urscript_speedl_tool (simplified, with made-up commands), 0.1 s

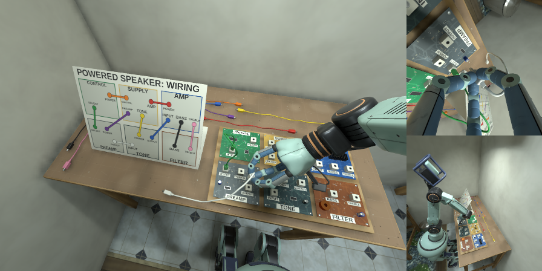R 142 453 161, -64 75 -15, -72 -66 -21, 4, tips 0 -5 144, 12 5 146, -11 5 146. Base. Camera 595, 0 84 54, 100 0 0

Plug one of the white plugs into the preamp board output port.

speedl(in_tool([0.014, -0.103, 0.077, 0.00, 0.00, 0.00]), a=5)
rq_move(247)
set_thumb([0.000, 0.000, 0.000])
set_index([0.000, 0.000, 0.000])
set_middle([0.000, 0.000, 0.000])
set_base([0.000, 0.000, 0.00])
